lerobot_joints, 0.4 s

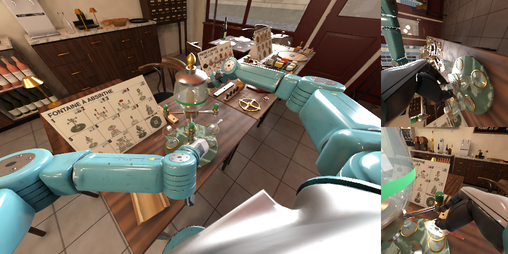R joints 82 55 -77 72 121 -52 -8, 593 -266 199, -19 55 -81, 94 35 2, 12, tips 15 28 124, 15 66 126, 6 44 74. L joints 82 -3 -98 115 20 -83 30, 378 -145 168, 63 11 -77, -19 98 -2, 5, tips 15 -32 125, 16 -58 126, 7 -45 65. Torso joints 280. Base. Camera 149 -36 573, 60 -30 -74, -45 -89 0
{"right_j1.pos": 81.8, "right_j2.pos": 55.0, "right_j3.pos": -76.8, "right_j4.pos": 72.1, "right_j5.pos": 121.5, "right_j6.pos": -51.9, "right_j7.pos": -7.9, "right_grip.pos": 12, "right_thumb_x.pos": 15.1, "right_thumb_y.pos": 27.8, "right_thumb_z.pos": 124.4, "right_index_x.pos": 15.1, "right_index_y.pos": 65.7, "right_index_z.pos": 125.7, "right_middle_x.pos": 6.3, "right_middle_y.pos": 43.6, "right_middle_z.pos": 74.0, "left_j1.pos": 82.5, "left_j2.pos": -3.3, "left_j3.pos": -97.8, "left_j4.pos": 115.0, "left_j5.pos": 20.4, "left_j6.pos": -82.5, "left_j7.pos": 30.1, "left_grip.pos": 5, "left_thumb_x.pos": 15.1, "left_thumb_y.pos": -31.6, "left_thumb_z.pos": 124.7, "left_index_x.pos": 15.7, "left_index_y.pos": -58.3, "left_index_z.pos": 125.9, "left_middle_x.pos": 6.7, "left_middle_y.pos": -44.6, "left_middle_z.pos": 65.0, "t1.pos": 279.8, "forward.pos": 0.0, "left.pos": 0.0, "turn_left.pos": 0.0}

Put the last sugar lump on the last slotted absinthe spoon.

{"right_j1.pos": 81.8, "right_j2.pos": 55.1, "right_j3.pos": -76.8, "right_j4.pos": 72.2, "right_j5.pos": 121.5, "right_j6.pos": -51.9, "right_j7.pos": -7.9, "right_grip.pos": 13, "right_thumb_x.pos": 14.9, "right_thumb_y.pos": 27.5, "right_thumb_z.pos": 124.4, "right_index_x.pos": 14.9, "right_index_y.pos": 65.4, "right_index_z.pos": 125.7, "right_middle_x.pos": 6.3, "right_middle_y.pos": 43.6, "right_middle_z.pos": 74.2, "left_j1.pos": 72.4, "left_j2.pos": -11.4, "left_j3.pos": -93.9, "left_j4.pos": 101.6, "left_j5.pos": 11.2, "left_j6.pos": -88.9, "left_j7.pos": 25.6, "left_grip.pos": 0, "left_thumb_x.pos": 15.3, "left_thumb_y.pos": -38.8, "left_thumb_z.pos": 122.3, "left_index_x.pos": 16.7, "left_index_y.pos": -51.8, "left_index_z.pos": 123.6, "left_middle_x.pos": 6.7, "left_middle_y.pos": -44.6, "left_middle_z.pos": 64.8, "t1.pos": 279.6, "forward.pos": 0.2, "left.pos": -0.1, "turn_left.pos": 0.0}
